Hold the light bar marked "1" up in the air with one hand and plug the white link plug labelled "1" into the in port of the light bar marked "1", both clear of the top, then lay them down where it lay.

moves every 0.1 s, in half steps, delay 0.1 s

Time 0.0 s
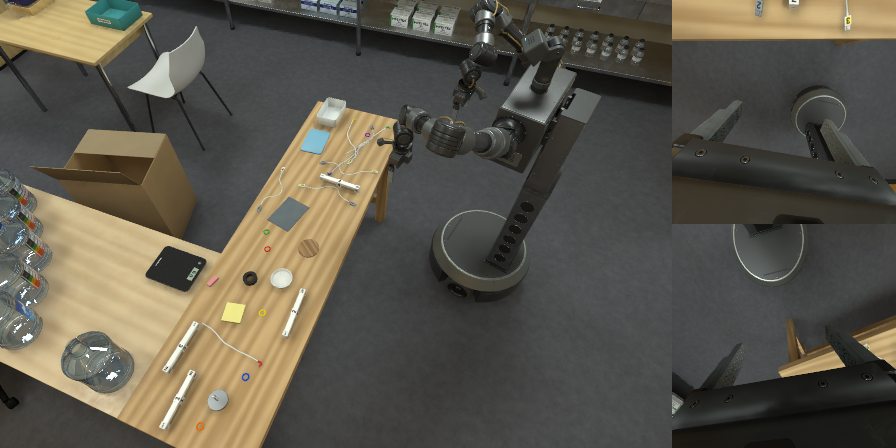C555 R626825621500600500442500418110e645740678 L553835546500600500558500582110e577739495

hold
B501500503
B502500511
L500500500 B504500523
B506500535
L500500496 B508500546
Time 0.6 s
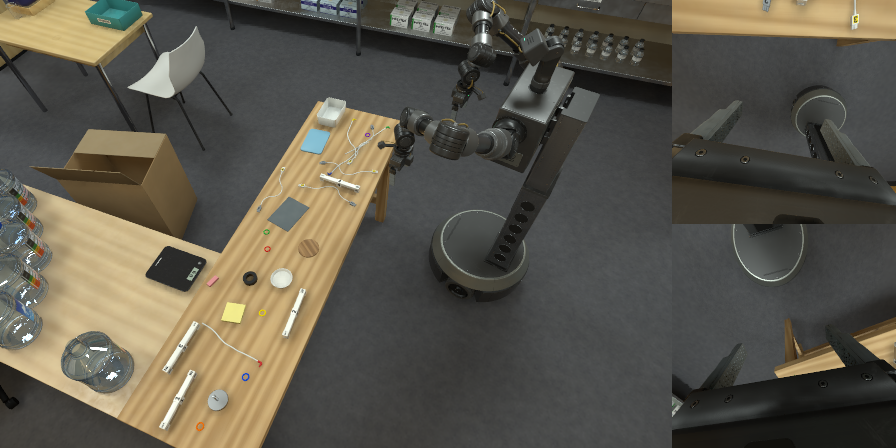C555 R623825618500600500446500416110e642740677 L554835540500600500554500584110e579739491

B509500555
L501500497 B511501563
R501500497 B512501569
B513501574
B513501577
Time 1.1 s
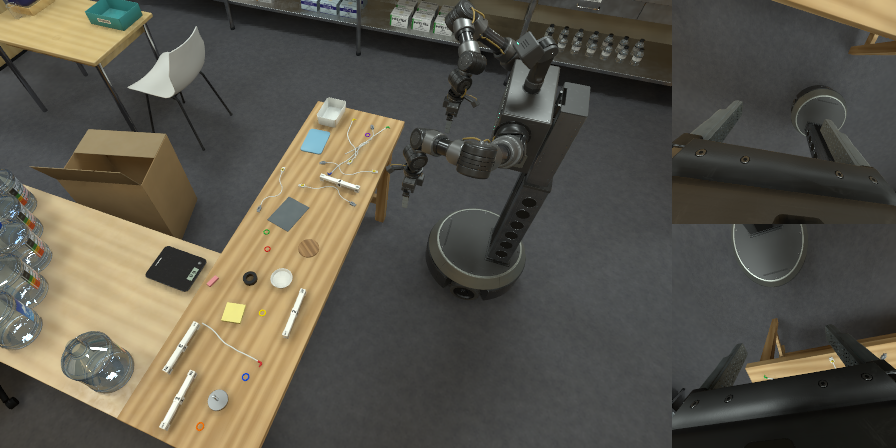C555 R612825604500600500466500406110e618740666 L562835512500600500534500594110e597739471

L502500499 B514501580
B514501580
B514501578
B513501574
B512501569
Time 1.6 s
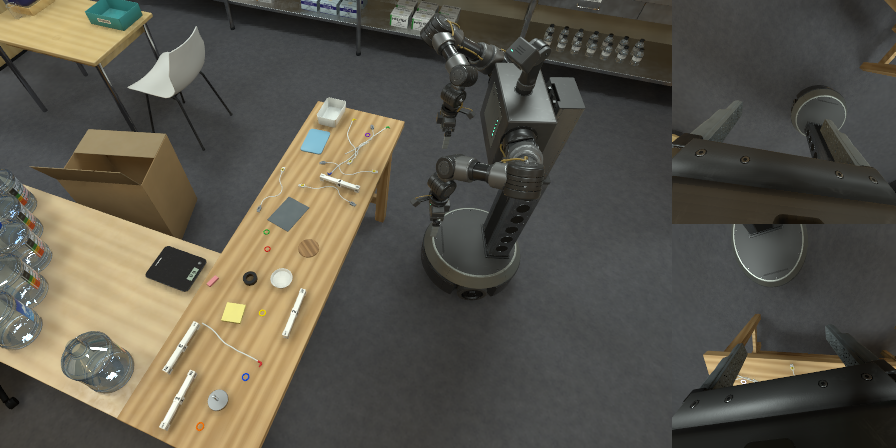C555 R603825582500600500495500400110e591740643 L581835479500600500505500600110e626740451

B510501562
B509501555
B508501545
L499498503 B506501535
R499500503 B504500523
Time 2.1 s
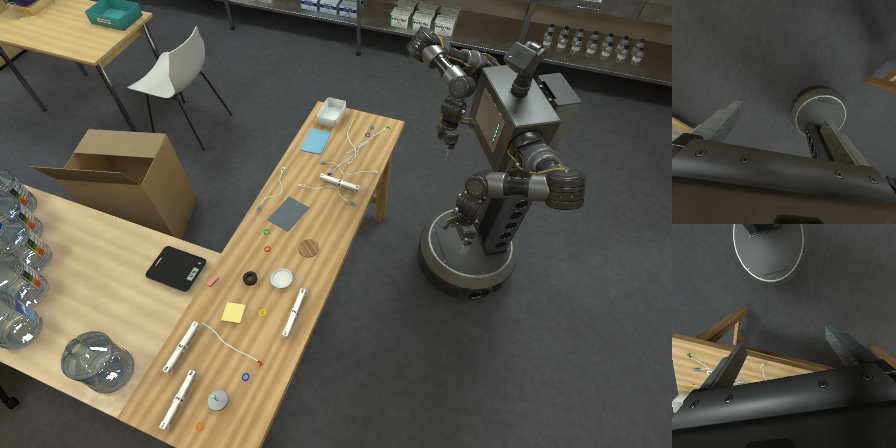C555 R601825565500600500516500401110e575740621 L601835461500600500484500599110e652740442

L498500504 B502500512
R500498504 L498500504
hold
hold
hold
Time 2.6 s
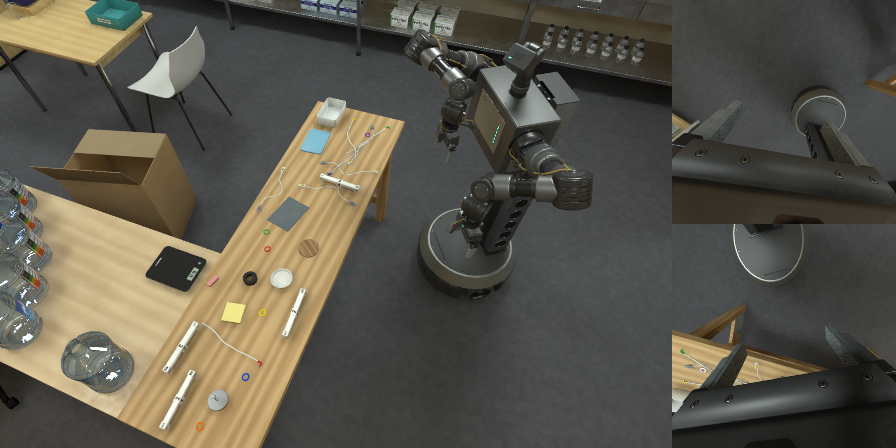C555 R600825563500600500519500402110e573740617 L603835459500600500481500598110e657739441

R498500501
R490504506500508500500e502492511
R479508515498516501500e503486521
R465514523498524501500e493494532
R454518532498532501500
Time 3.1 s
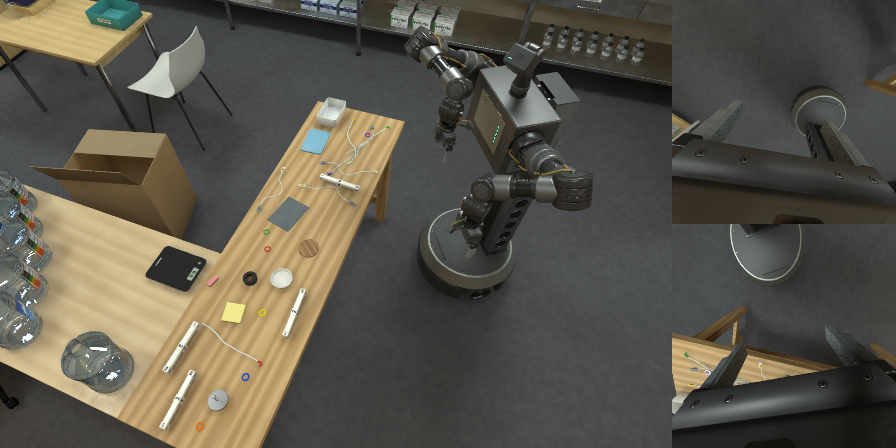C555 R598826564500600500513500401110e573738619 L604835459500600500481500598110e657740441

R446520534498536501500
R445520532497538502500
R446520534497538502500
R447520533498538501500
R447520533498536501500
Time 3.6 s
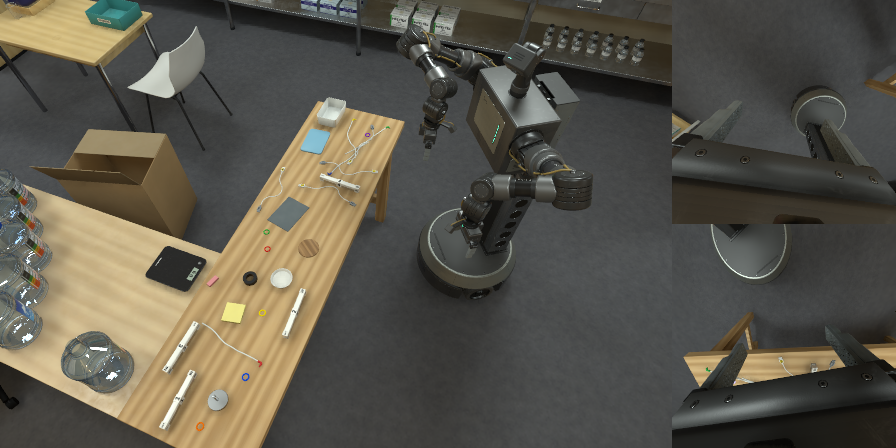C555 R585831573498600498481497402110e567743630 L603835459500600500481500598110e657740441

R446520534497536502500
R446520534497538502500
R446520534497538499500
R446520534497538499500
R446520534497538502500
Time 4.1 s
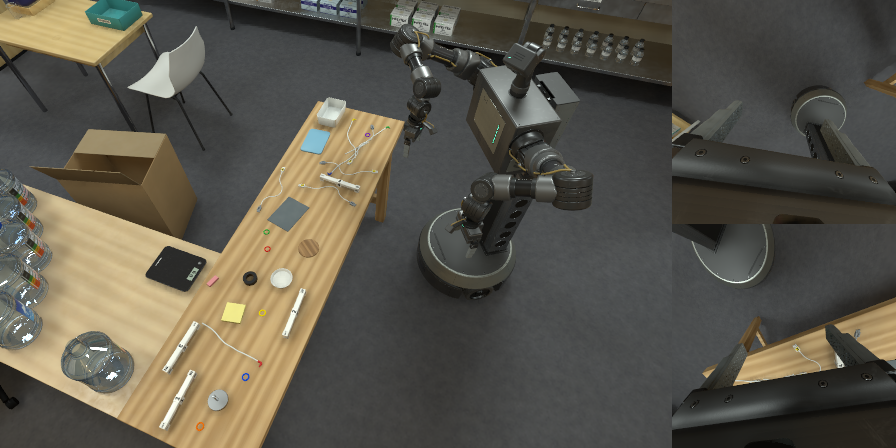C555 R569837582497600496447495416110e562749642 L603835459500600500481500598110e657740441

R447520533497536502500
R447518533496536500500
R446520534497538499500
R444520535496538500500
R446520534496538500500
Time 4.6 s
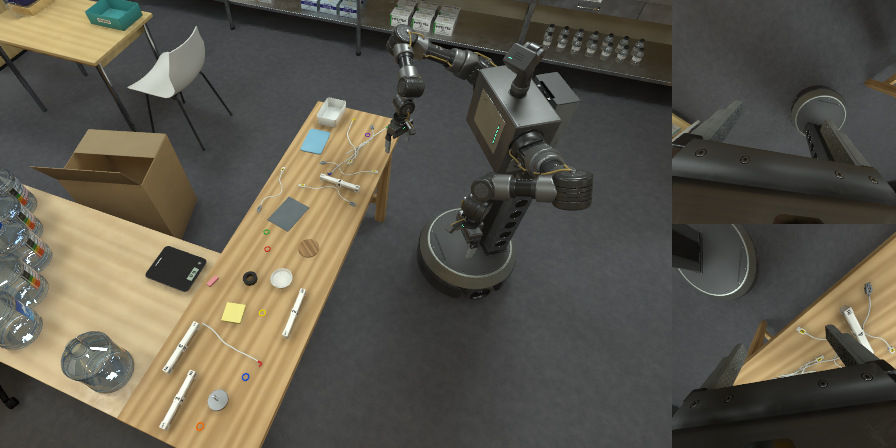C555 R556842590496600494423493436110e559756653 L604835459500600500481500598110e657740441

R447520533496536500500e497516532
R446520534496536500500
R446520534496538500500
R447522533497538499500
R445520532497536499460
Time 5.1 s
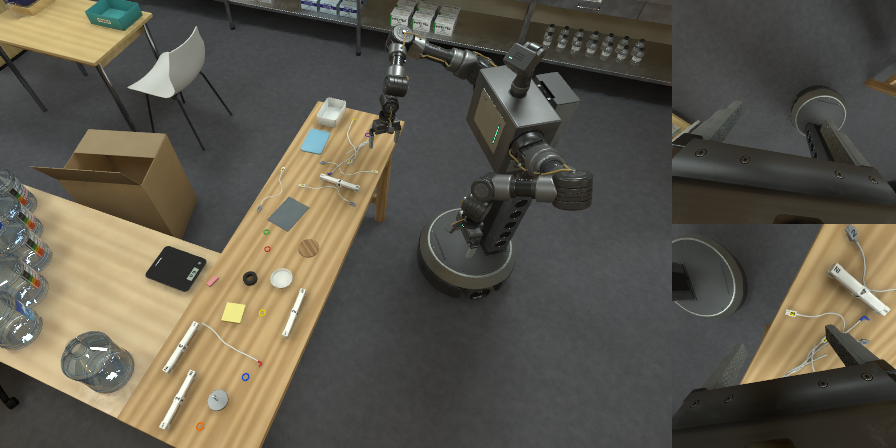C555 R540848599494599492405492469110e558761662 L604835459500600500481500598110e657739441

R445520532495536499460
R447520533495538499460
R447522533496538500460
R449526532496536500460
R450528529495536499463
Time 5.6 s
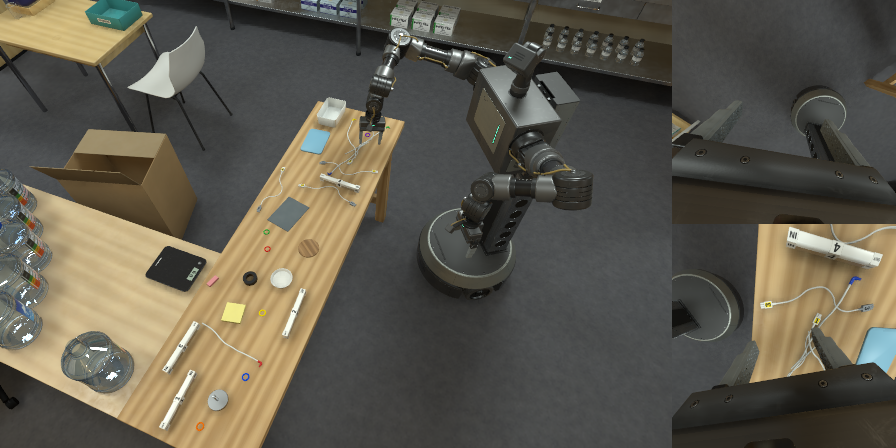C555 R526853608492599490400493503067e557768667 L603835459500600500481500598110e657739441

R450530529495538499500
R449534527495538499500
R451540524495536499500
R455546519495536499500
R462550515495536499500
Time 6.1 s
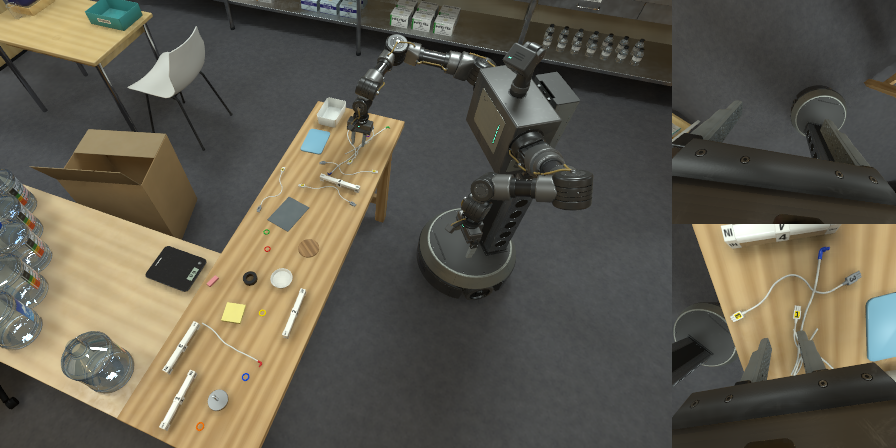C555 R513863615491599488407496536037e556776669 L603835459500600500481500598110e657739441

R472554507495536499500
R482552501495532499500
R492544498497526499500
R496530498497518499500
R499514498
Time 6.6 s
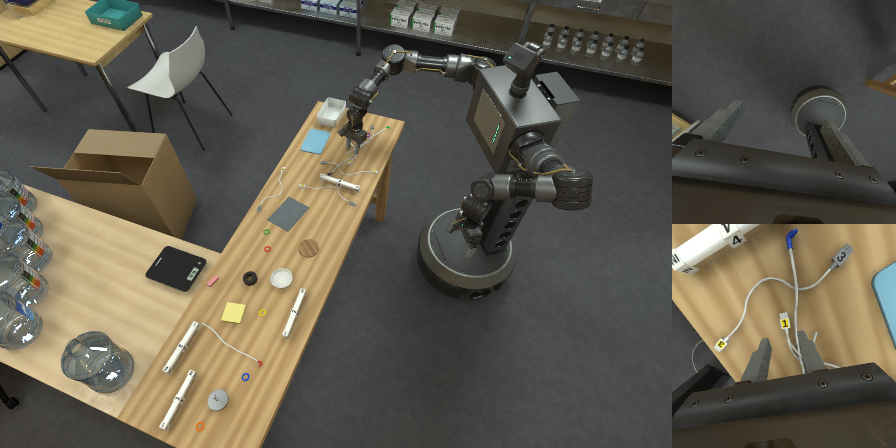C555 R507876616490599487421500561037e554787667 L603835459500600500481500598110e657739441

hold
hold
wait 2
R495504496502500499486
R488510491
R482520481505500497500
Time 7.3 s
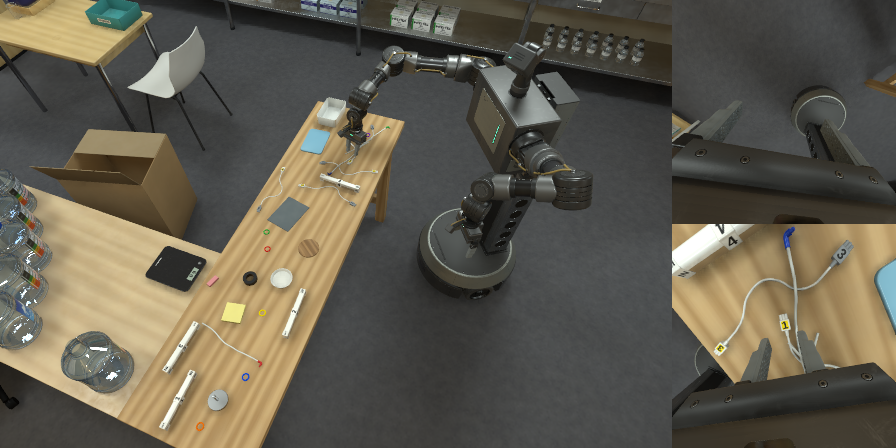C555 R507877615490599487422500563037e554788666 L603835459500600500481500598110e657739441

R477524472507500496500
R476528467507498496500
R478532471504500495500
R485534479505500497500
R489532485
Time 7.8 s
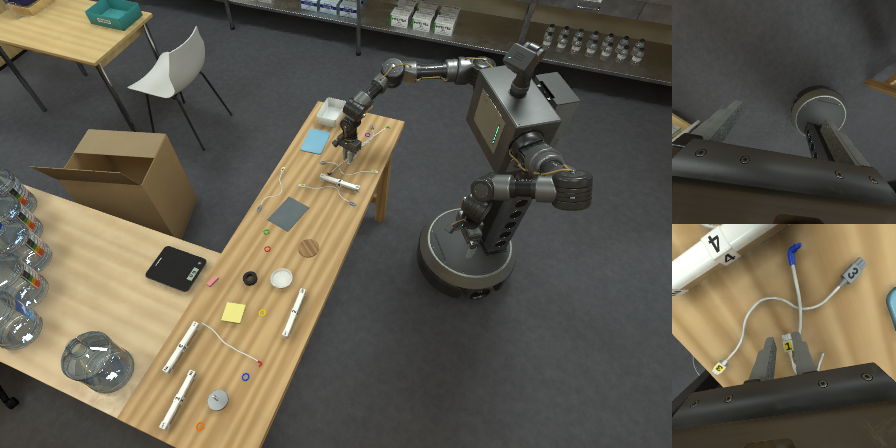C555 R502883609493599491422500562023e552793650 L603835459500600500481500598110e657739441

R494526494
R498520501500500500500
R506514506
R510508513
R514502520
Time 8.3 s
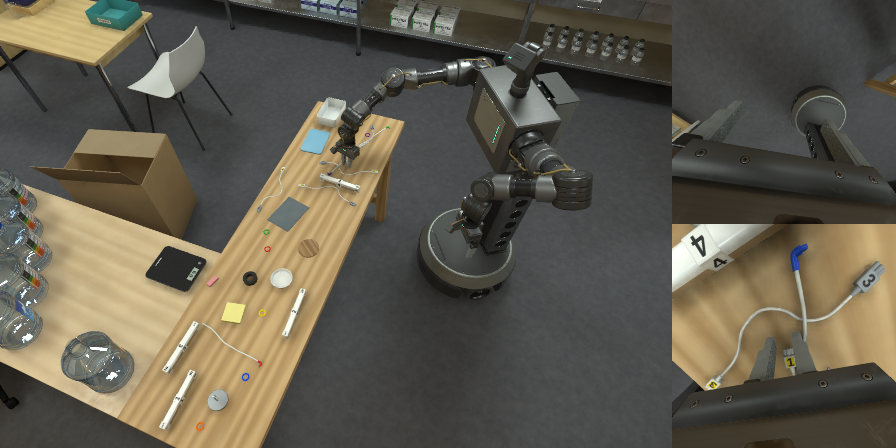C555 R500890607495600493422500562023e552798643 L603835459500600500481500598110e657739441

R516500523
R518498522
R517498520
R513500518
R510500513
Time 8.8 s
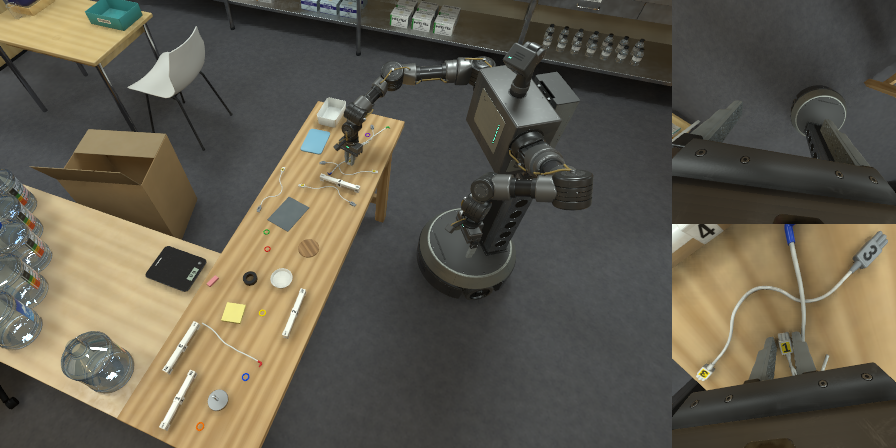C555 R504890613494600493422500562023e552797653 L603835459500600500481500598110e657739441

hold
hold
hold
R500500500500500500477
hold
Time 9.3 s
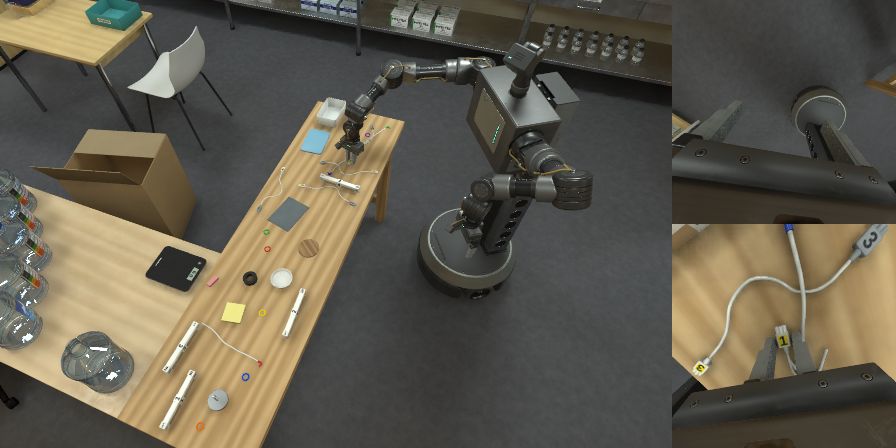C555 R505890614494600493422500562023e552796655 L603835459500600500481500598110e657739441

hold
hold
R501490502
R501472502
R500460500
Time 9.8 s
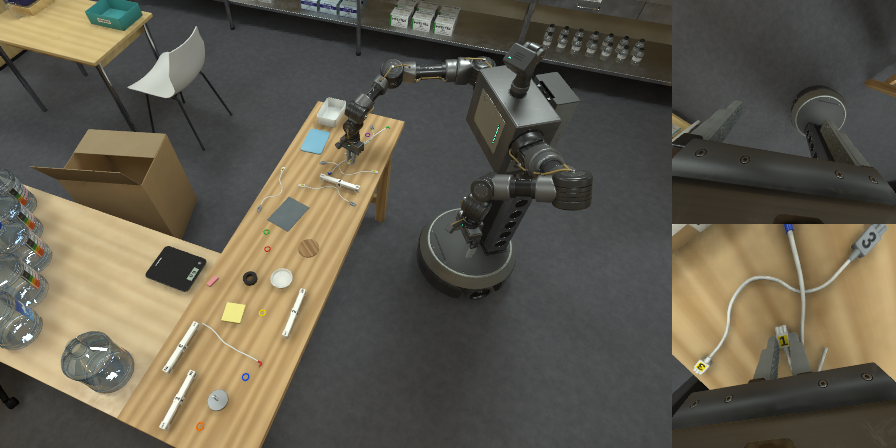C555 R505889614494600493422500562016e552796656 L603835459500600500481500598110e657739441

R502458499
R502470499
R500484500
hold
hold
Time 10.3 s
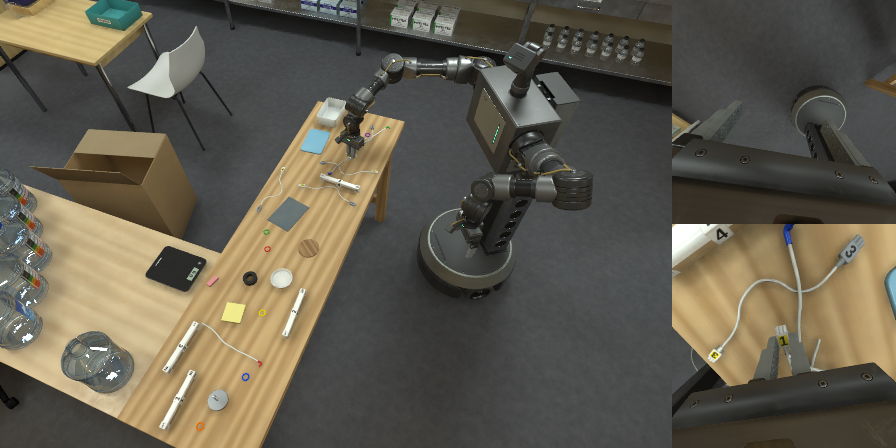C555 R505881614494600493422500562016e552791657 L604835459500600500481500598110e657739441

R508484509500496500500
R519464521500492500500
R535444540500486500500
R549438553499480498500e520450579
R558434561499476498500e529446590
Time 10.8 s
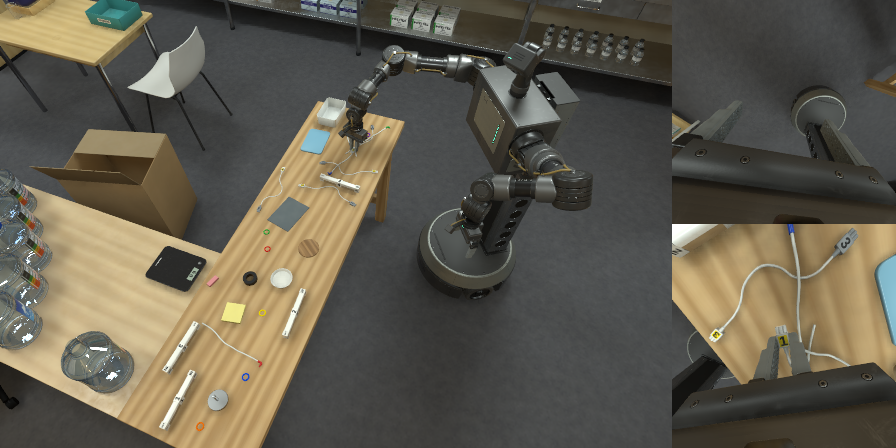C555 R510873620494600493417499556016e554786665 L603835459500600500481500598110e657739441

R564432562501476497500e534448587
R563428556501476497500e538438573
R559422549501474497500e542430564
R552410537501474497500e541426548
R543402522501476497500e539420528
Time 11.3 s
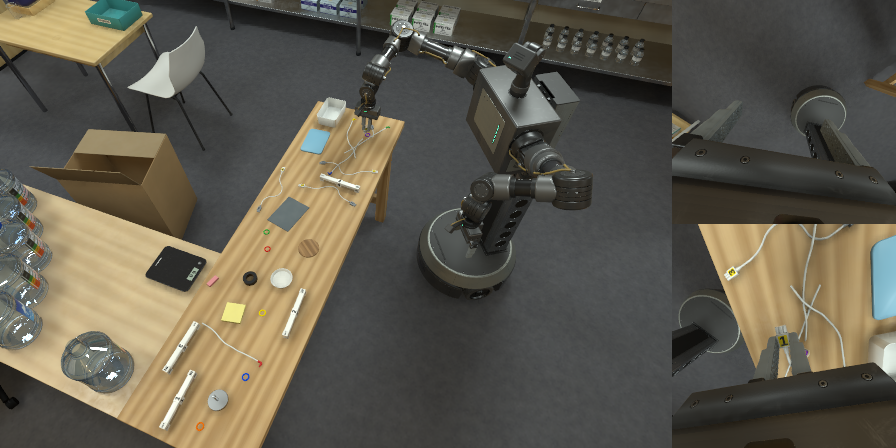C555 R524856634496600492407500538016e563770686 L603835459500600500481500598110e657739441

R531396505500474500500e536420509
R522392494500474500500e534416494
R516394491501476497500e532418484
R511400491501478497500e528428481
R506424494500482500500e521450485
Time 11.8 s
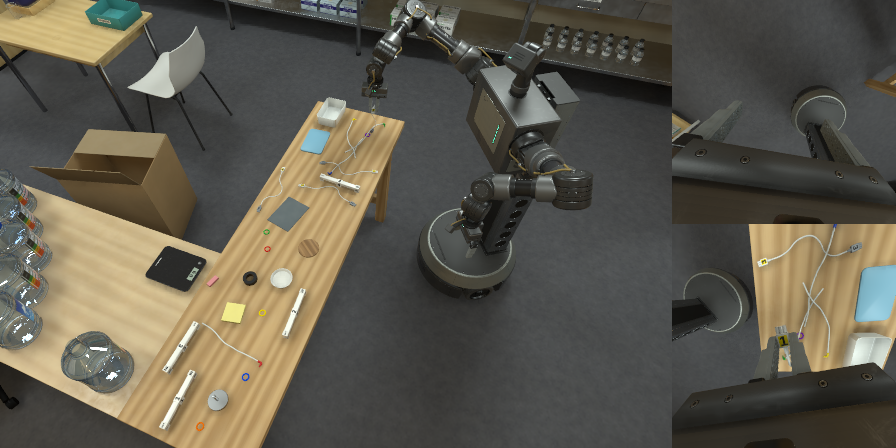C555 R532827635499600491401500515016e572750689 L604835459500600500481500598110e657739441

R502446499500488500500e518462487
R498474501e511478491
R498492501500498500500
R500500500
R500500500
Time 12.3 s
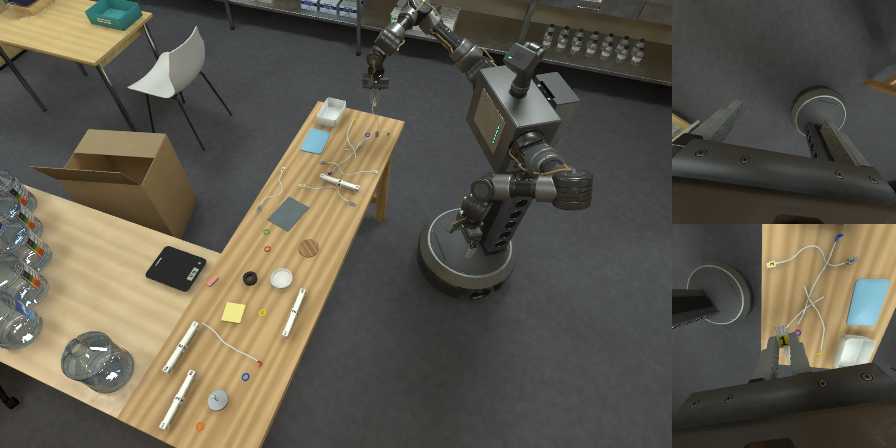C555 R533818635499600491400500507016e576741686 L604835459500600500481500598110e657739441

hold
hold
hold
hold
hold
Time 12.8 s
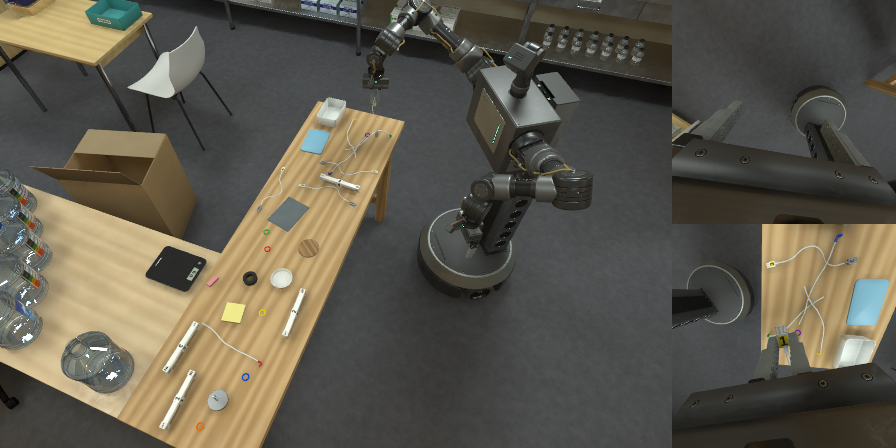C555 R533818635499600491400500507016e576741686 L603835459500600500481500598110e657739441

hold
hold
hold
hold
hold
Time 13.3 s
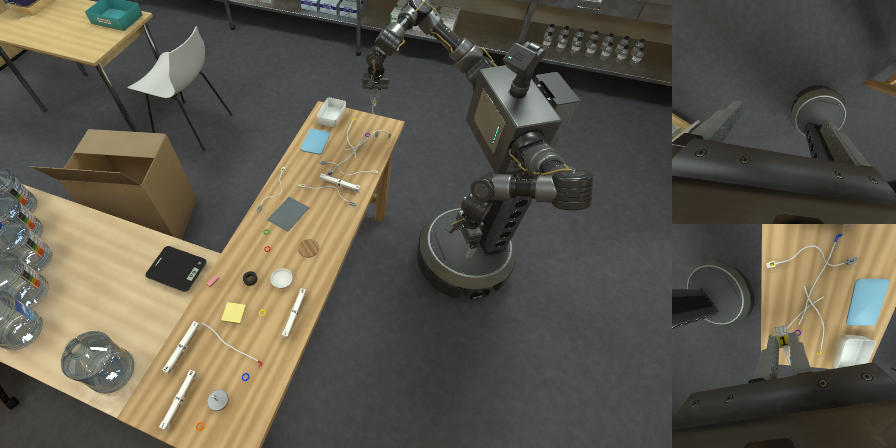C555 R533818635499600491400500507016e576741686 L603835459500600500481500598110e657739441

hold
hold
hold
hold
hold
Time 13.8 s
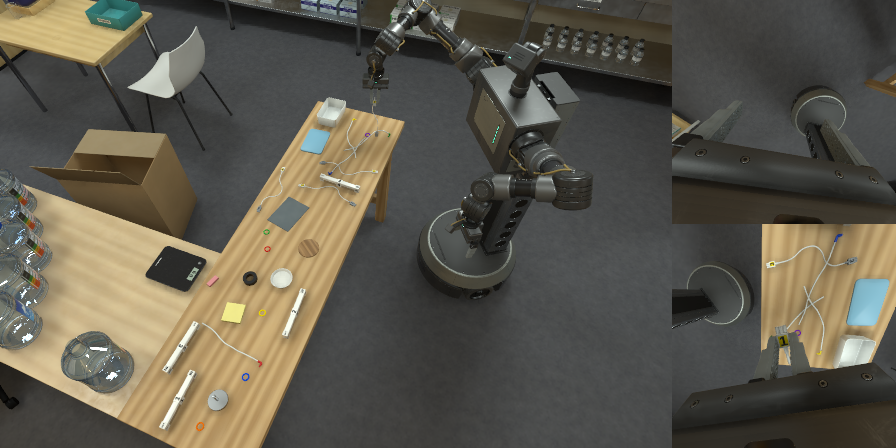C555 R533818635499600491400500507016e576741686 L603835459500600500481500598110e657739441

hold
R496500505500498500500
R492500509500494500500
R490500515500490500500
R489500518500488500500
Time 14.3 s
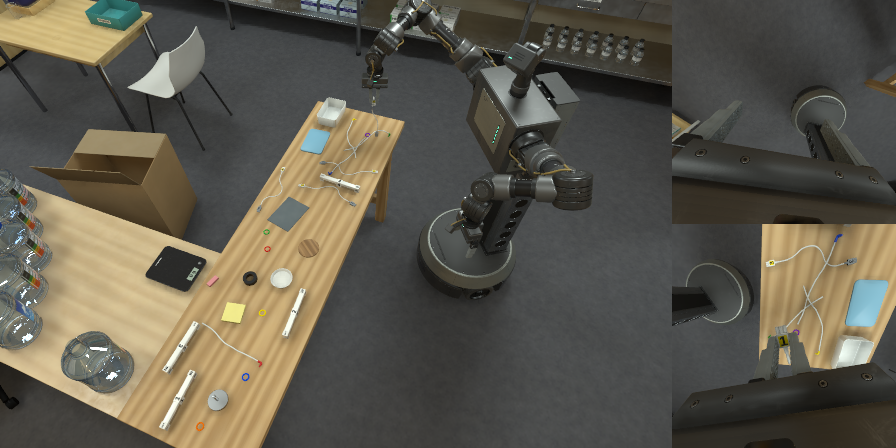C555 R532818636500600491400500504016e576741686 L603835459500600500481500598110e657739441

R490502519500482500500
R495504519500476500500
R501506513500468500500
R505506509500464500500
R508510507500462500500
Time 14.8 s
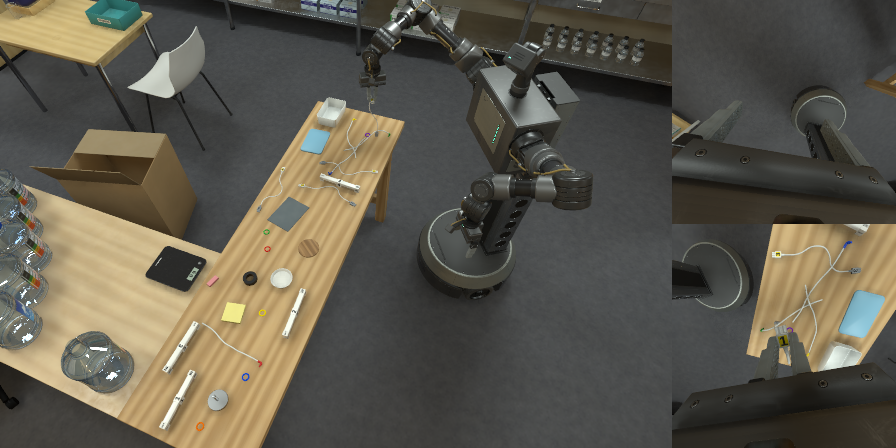C555 R530819640502600491402500483016e576742687 L603835459500600500481500598110e657739441

R510510506500460500500
R512510505500460500500
R509510504500462500500
R510508506500462500500
R510506506500460500500
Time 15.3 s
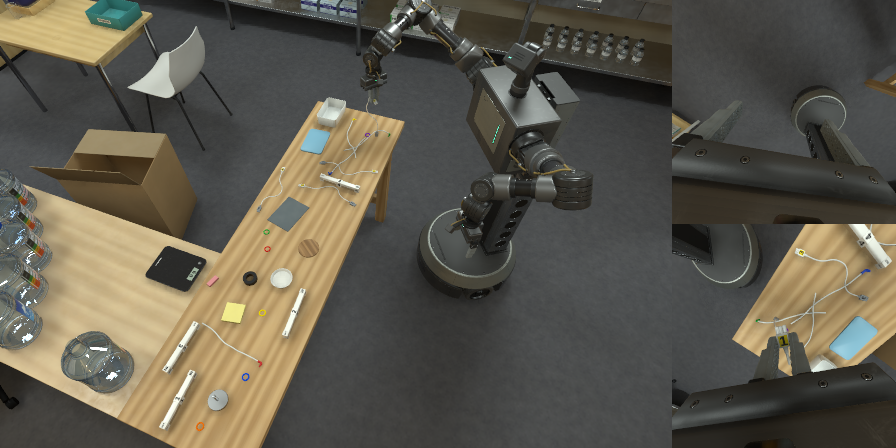C555 R533822642505600492414500449016e577742688 L603835459500600500481500598110e657739441

R508504507500460500500e504490495
R508502507500462500500e505486493
R509500508500464500500e504490495
R507498508500464500500
R505498509500470500500
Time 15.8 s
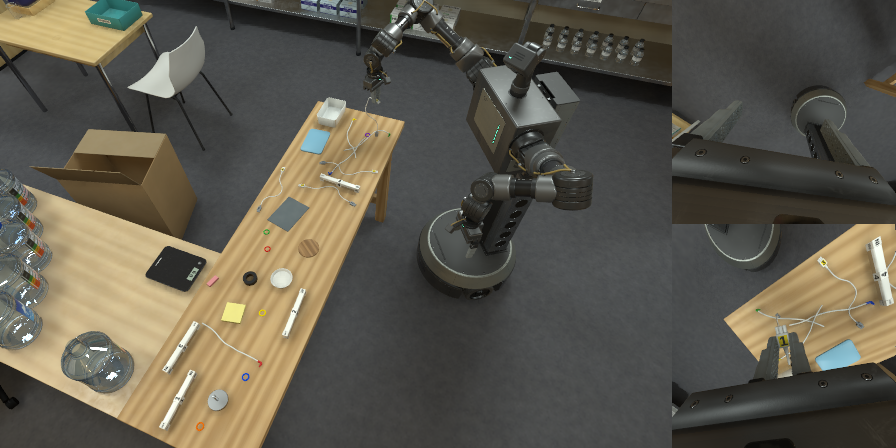C555 R535822643507600494437500422016e578740687 L603835459500600500481500598110e657739441

R504500507500476500500
hold
hold
hold
R500494500500512500500
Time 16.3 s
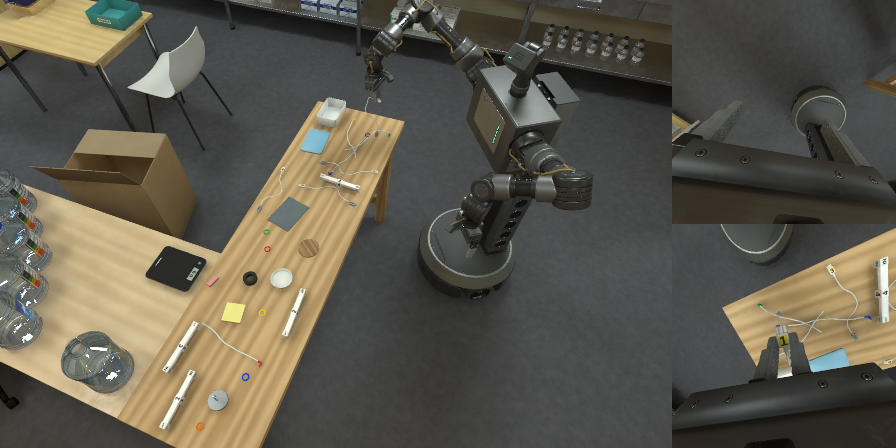C555 R536822644508600495448500414016e578739687 L603835459500600500481500598110e657739441

R501486497500524500500
R501480497500532500500
R500478500500536500500
R497478499500538500500
R497478499500538500500
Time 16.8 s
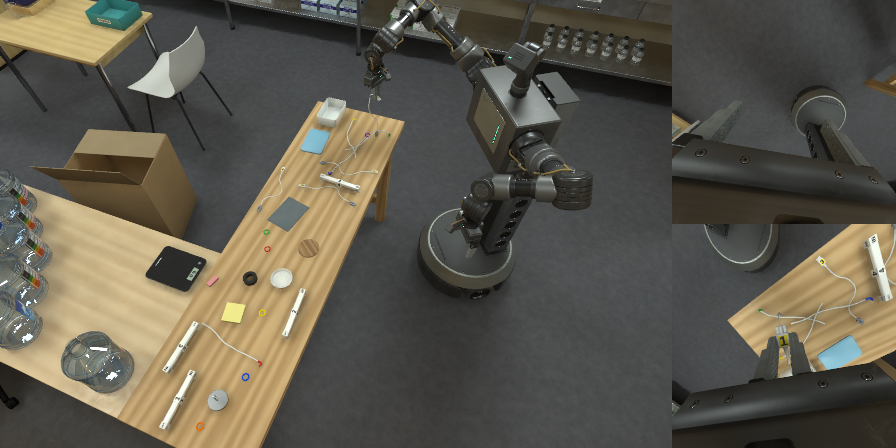C555 R536818644507600493429500430016e579738688 L603835459500600500481500598110e657739441

R495482499500538500500
R494486497500538500500
R492490498500538500500
R491494496500538500500
R491500496500538500500
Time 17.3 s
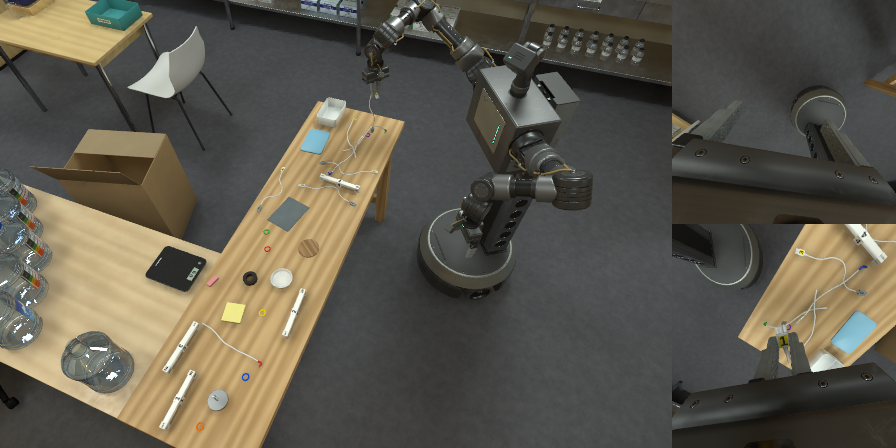C555 R534814644504600491409500459016e580738689 L603835459500600500481500598110e657739441

R491506496500538500500
R489514497500538500500
R490522499500538500500
R491528501501536502500
R491528501501532502500e493514504
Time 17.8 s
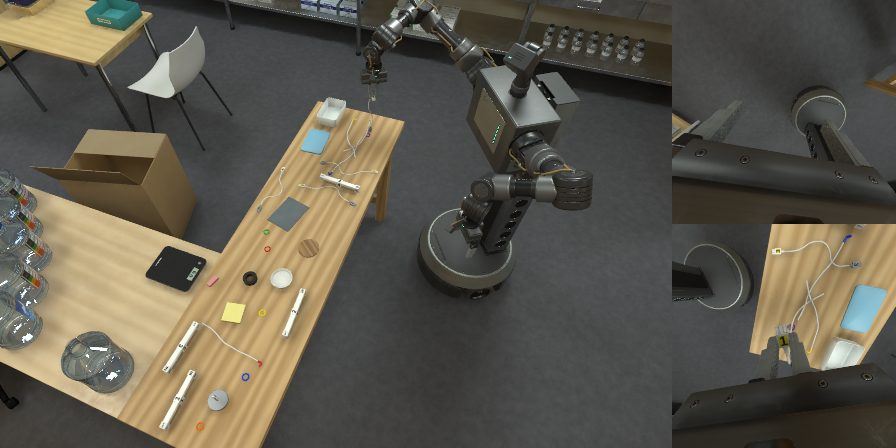C555 R532817643501600490401500489016e578741690 L603835459500600500481500598110e657739441

R493522500500526500500e494510501
R495516499500518500500e496508500
R497508499500510500500
hold
hold
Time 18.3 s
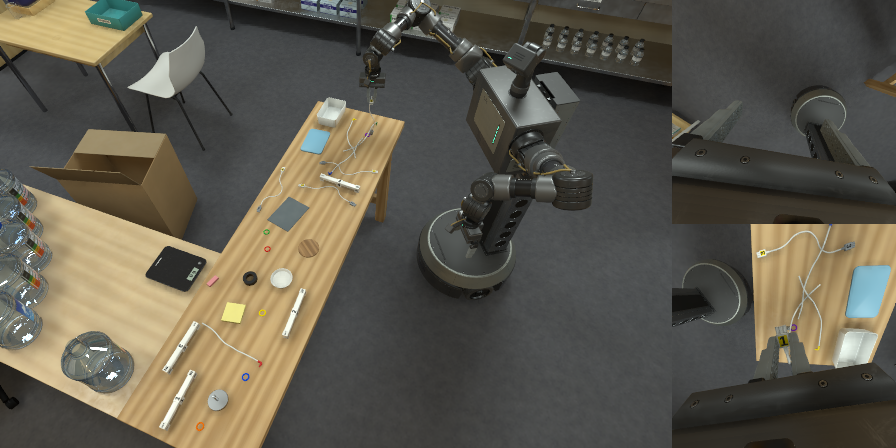C555 R530822643499600491401500510016e577744690 L603835459500600500481500598110e657740441

hold
hold
hold
hold
hold
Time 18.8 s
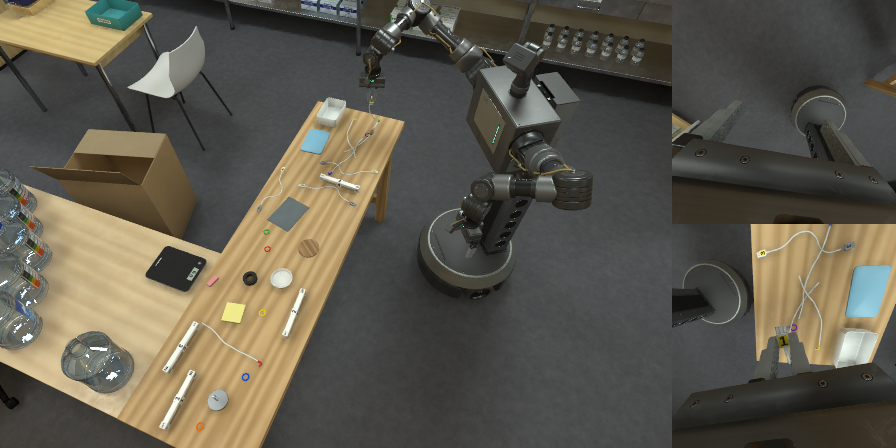C555 R530822643499600491401500510016e577744690 L603835459500600500481500598110e657740441

hold
hold
hold
hold
hold
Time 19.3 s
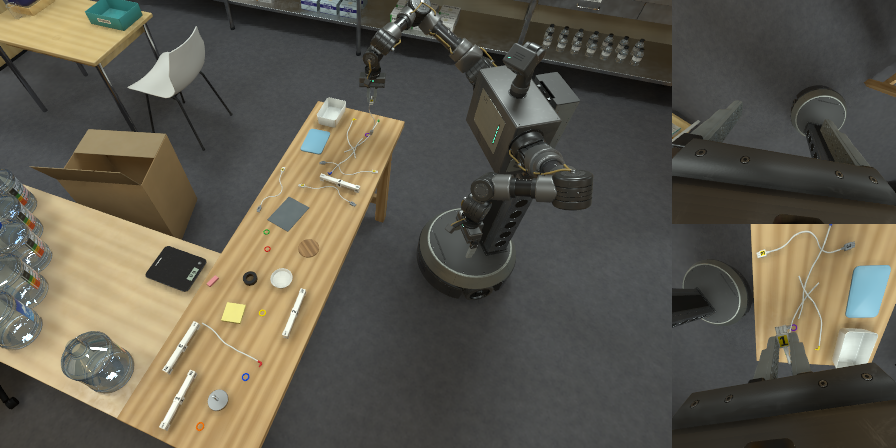C555 R530822643499600491401500510016e577744690 L603835459500600500481500598110e657740441

hold
hold
hold
hold
hold
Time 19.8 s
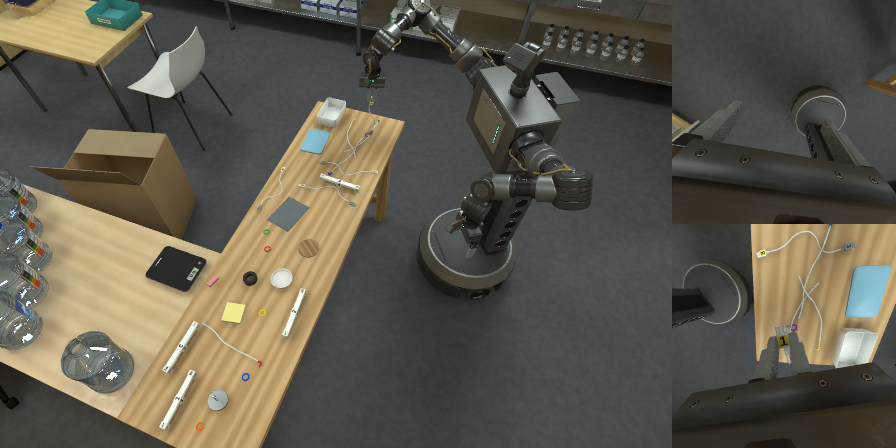C555 R530822643499600491401500510016e577744690 L603835459500600500481500598110e657740441

hold
hold
hold
hold
hold
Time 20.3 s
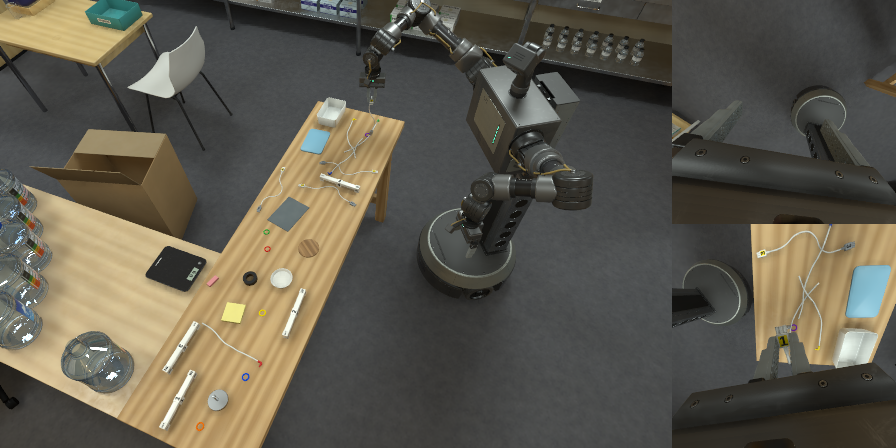C555 R530822643499600491401500510016e577744690 L603835459500600500481500598110e657740441

hold
hold
hold
hold
hold
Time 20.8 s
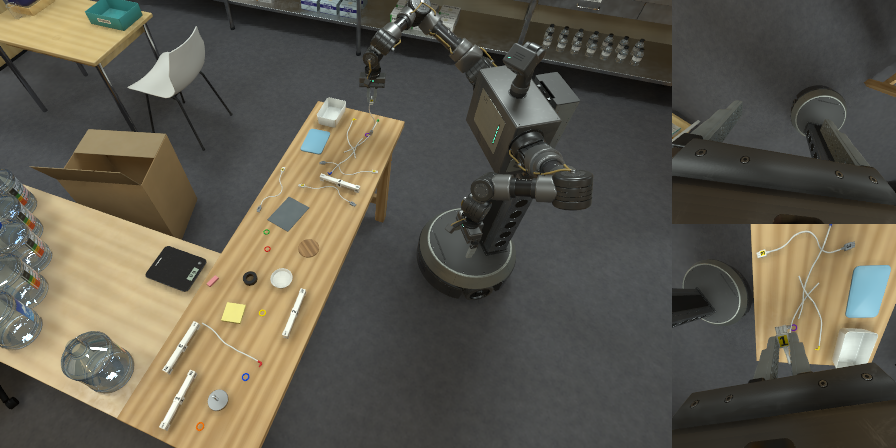C555 R530822643499600491401500510016e577744690 L603835459500600500481500598110e657740441

hold
hold
hold
hold
hold
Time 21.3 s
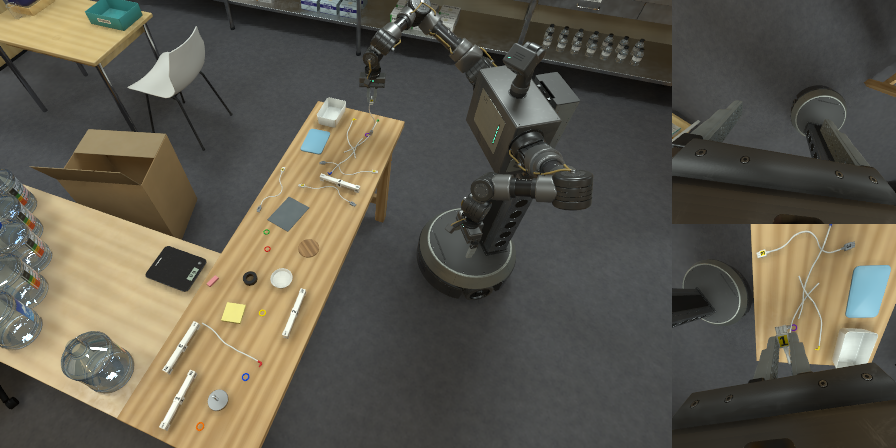C555 R530822643499600491401500510016e577744690 L603835459500600500481500598110e657740441

hold
hold
hold
hold
hold
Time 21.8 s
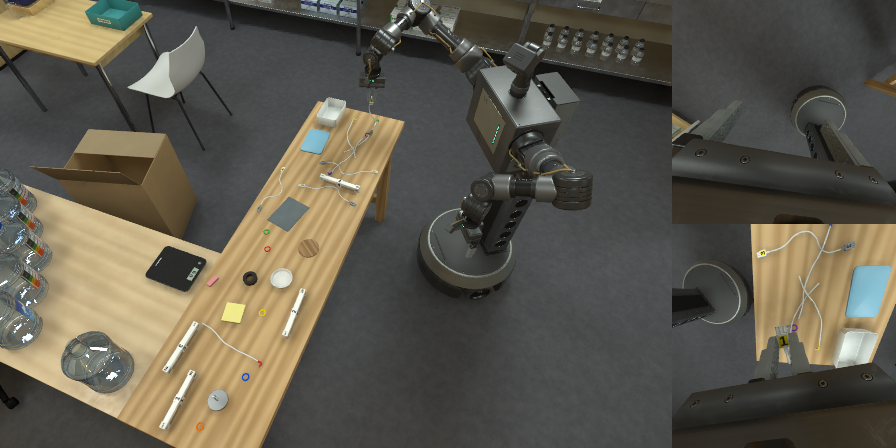C555 R530822643499600491401500510016e577744690 L603835459500600500481500598110e657740441

hold
hold
hold
hold
hold
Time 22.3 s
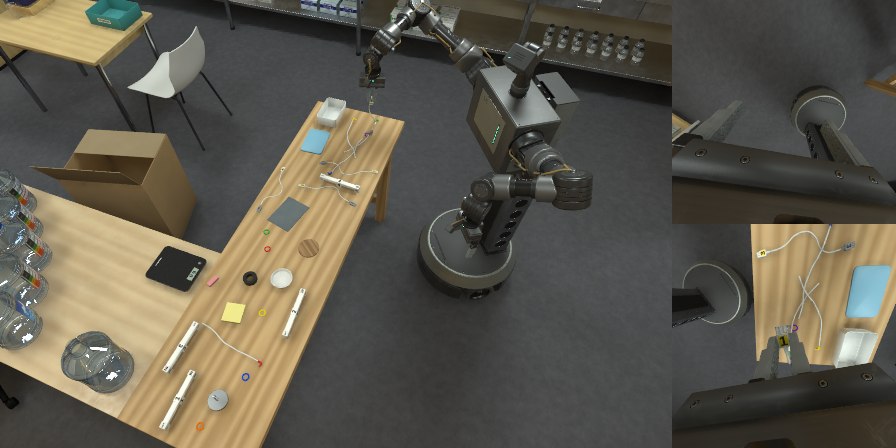C555 R530822643499600491401500510016e577744690 L603835459500600500481500598110e657740441

hold
hold
hold
hold
hold
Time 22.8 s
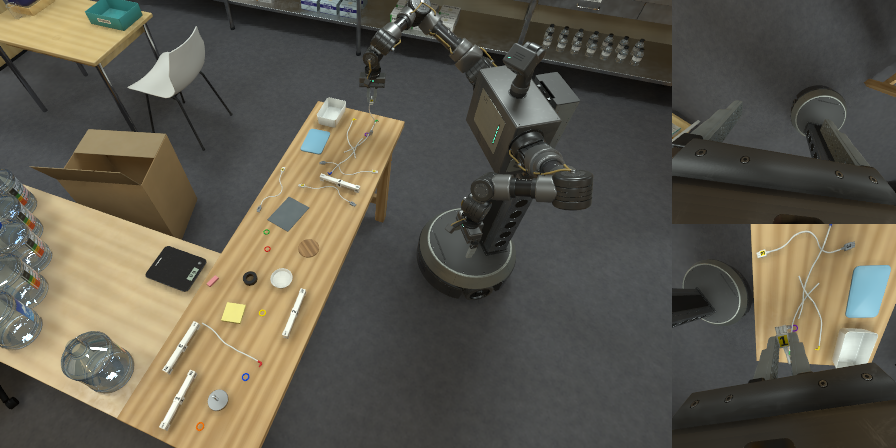C555 R530822643499600491401500510016e577744690 L603835459500600500481500598110e657740441

hold
hold
hold
hold
hold
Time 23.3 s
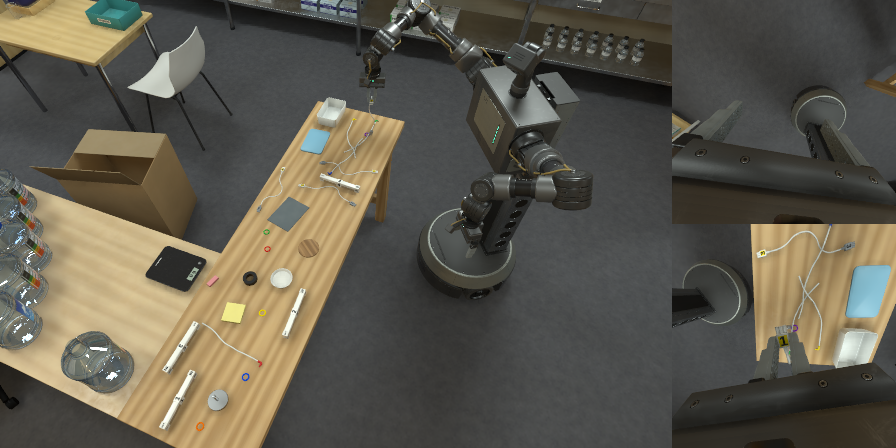C555 R530822643499600491401500510016e577744690 L603835459500600500481500598110e657740441

hold
hold
hold
hold
hold
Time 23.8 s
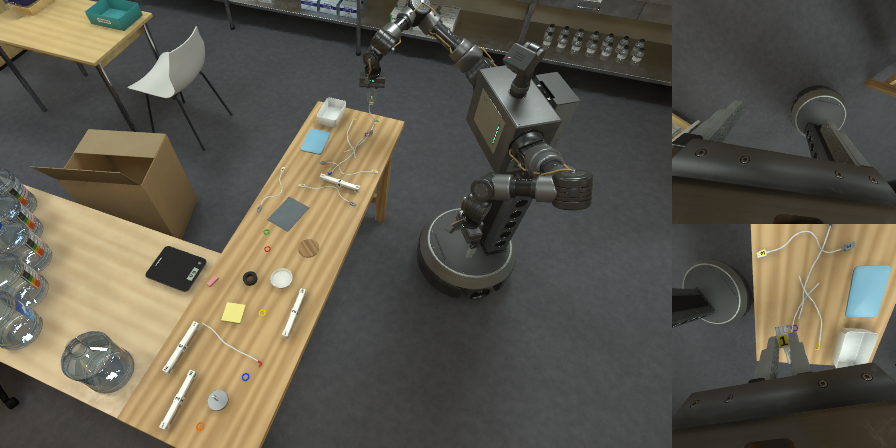C555 R530822643499600491401500510016e577744690 L603835459500600500481500598110e657740441

hold
hold
hold
hold
hold
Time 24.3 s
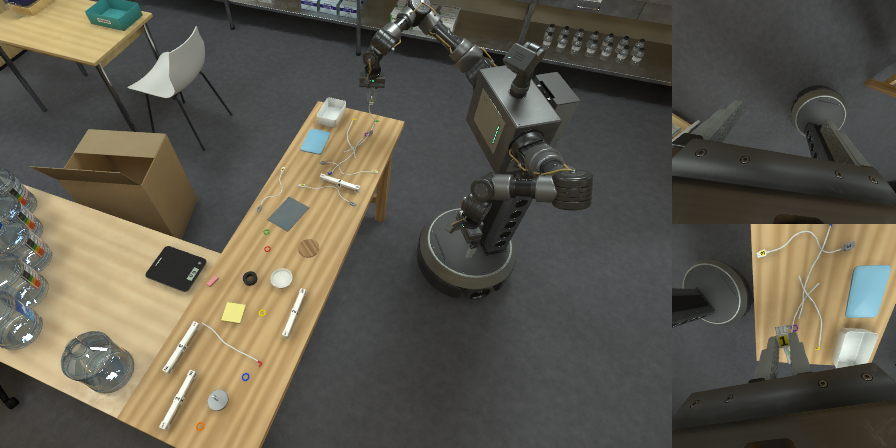C555 R530822643499600491401500510016e577744690 L603835459500600500481500598110e657740441

R500484500 L500500500500500500460
R500466500 L500500500500500500460
R500448500498496501500 L500500500500500500460
R502438499496492500500 L502500499500500500460
R501436497493486500500e525458488 L500498500500500500460
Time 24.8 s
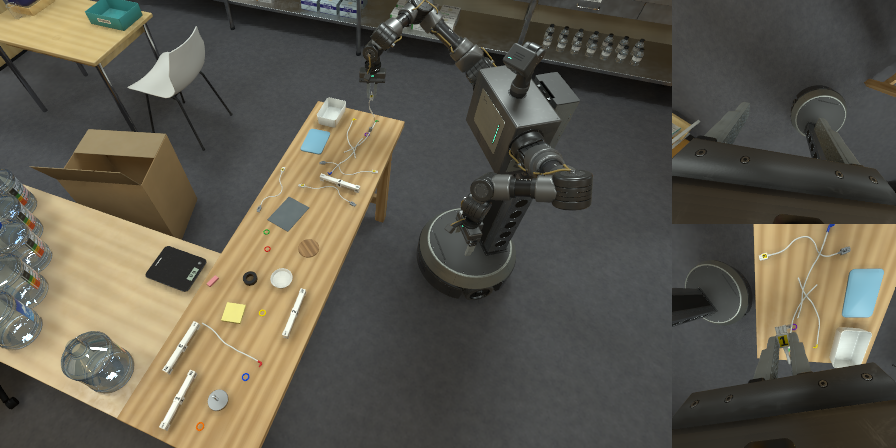C555 R530816643499600490400500509016e578741690 L603835459500600500481500598092e657740441

R501438497491484501500e527456487 L500498500500500500460
R502450496493484500500e521468492 L500500500500500500471
R502466496494488501500e511484496
R499482498
R500494500
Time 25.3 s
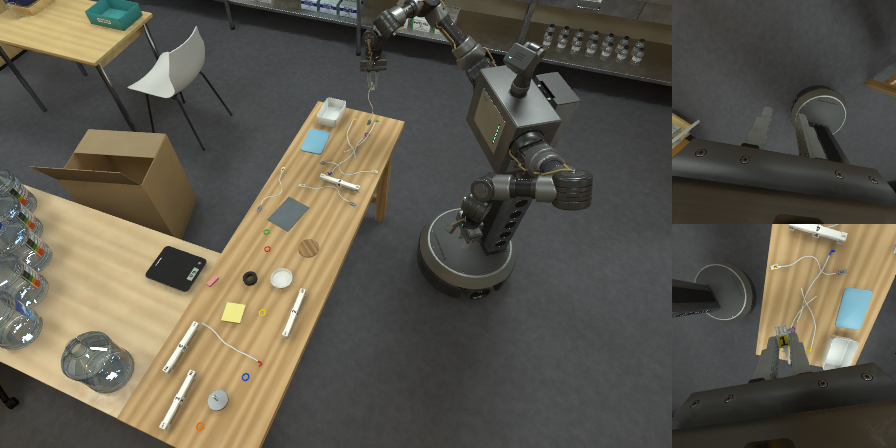C555 R530802642500599483400500496016e584733688 L603835459500600500481500598034e657739441

hold
hold
hold
hold
hold
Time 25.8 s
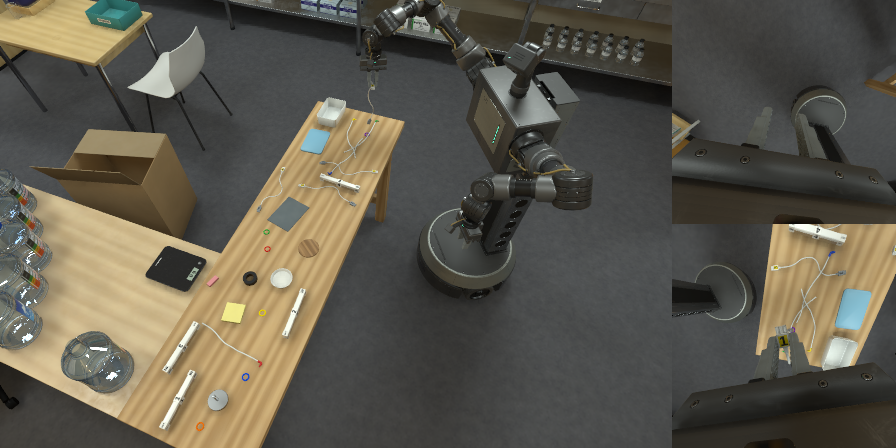C555 R530801642500599483400500496016e584733687 L603835459500600500481500598034e657740441

hold
B501500496
B504500488
B508500477
R498502504 L497500502 B511500466
